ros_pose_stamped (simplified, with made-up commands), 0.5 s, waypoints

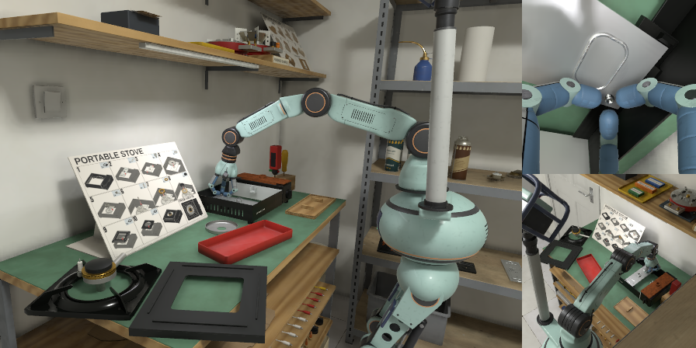R 710 120 38, 21 -1 -98, 98 1 21, 16, tips 0 -16 132, 14 8 132, -14 8 132. Base. Camera -72 1291 443, 45 -87 -22, -88 -46 4
pose: {position: {x: 0.7100, y: 0.1197, z: 0.0382}, orientation: {x: 0.701, y: 0.706, z: 0.072, w: 0.076}}
gripper: {position: 0.0160}
thumb: {thumb_x: 0.0000, thumb_y: -0.0162, thumb_z: 0.1319}
index: {index_x: 0.0138, index_y: 0.0078, index_z: 0.1324}
middle: {middle_x: -0.0139, middle_y: 0.0079, middle_z: 0.1321}
base: {forward: 0.0000, left: 0.0000, turn_left: 0.000}

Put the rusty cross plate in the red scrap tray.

pose: {position: {x: 0.7056, y: 0.1194, z: 0.0567}, orientation: {x: 0.701, y: 0.706, z: 0.072, w: 0.076}}
thumb: {thumb_x: 0.0000, thumb_y: -0.0163, thumb_z: 0.1320}
index: {index_x: 0.0138, index_y: 0.0079, index_z: 0.1323}
middle: {middle_x: -0.0138, middle_y: 0.0073, middle_z: 0.1321}
base: {forward: 0.0000, left: 0.0002, turn_left: 0.000}
